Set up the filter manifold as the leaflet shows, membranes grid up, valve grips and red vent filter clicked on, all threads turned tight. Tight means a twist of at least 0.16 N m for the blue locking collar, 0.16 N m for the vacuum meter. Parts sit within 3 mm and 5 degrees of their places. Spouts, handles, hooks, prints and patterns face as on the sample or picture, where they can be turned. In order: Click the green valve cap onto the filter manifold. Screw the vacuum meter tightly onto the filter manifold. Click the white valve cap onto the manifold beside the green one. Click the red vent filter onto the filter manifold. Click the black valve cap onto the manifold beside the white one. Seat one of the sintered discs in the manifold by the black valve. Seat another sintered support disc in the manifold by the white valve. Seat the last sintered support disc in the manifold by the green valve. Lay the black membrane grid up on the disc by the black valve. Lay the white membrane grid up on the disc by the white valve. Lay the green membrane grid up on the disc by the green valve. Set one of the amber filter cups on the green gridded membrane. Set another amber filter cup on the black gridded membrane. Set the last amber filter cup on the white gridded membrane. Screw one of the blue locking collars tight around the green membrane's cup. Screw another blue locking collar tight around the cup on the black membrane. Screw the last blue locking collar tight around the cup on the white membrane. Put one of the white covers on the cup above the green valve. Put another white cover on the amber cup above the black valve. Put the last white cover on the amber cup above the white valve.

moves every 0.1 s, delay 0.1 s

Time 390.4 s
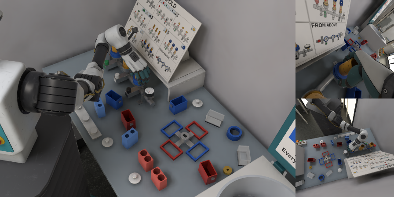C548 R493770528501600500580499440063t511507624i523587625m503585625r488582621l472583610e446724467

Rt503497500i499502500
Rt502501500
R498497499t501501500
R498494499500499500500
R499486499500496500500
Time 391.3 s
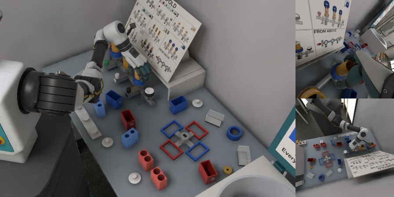C548 R493763528501600500585499448073t515503624i522591625m504591625r488590621l473590608e445726465

R501465497500481500500
R505466496500481500500
R510469493500481500500
R517475488500480500500
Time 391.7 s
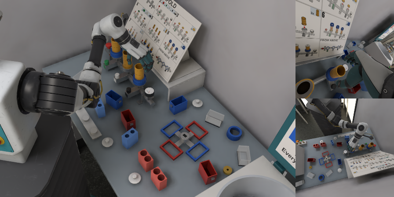C548 R494749527500600500596500473073t515503624i522591625m504591625r488590621l473590608e445729462

R525484483500482500500
R536494477500487500500
R544502472500492500500
R547507470500494500500
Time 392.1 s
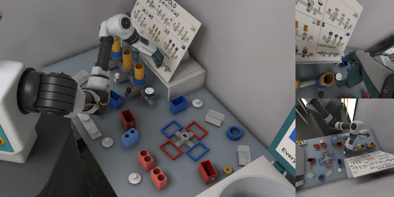C548 R504742520500600500600500498073t515503624i522591626m504591625r488590621l473590608e454733456

R546509471500495500500
R546511471500495500500
R545510471500495500500
R545510471500494499500
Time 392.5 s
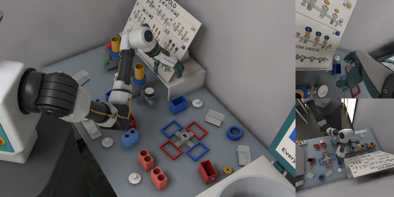C548 R524747508500600500600500506073t515503624i522591626m504591625r488590621l473590608e474736440

R546510470500494499500
R546510471501495500500
R546510470501495500500
R545511471500494500500
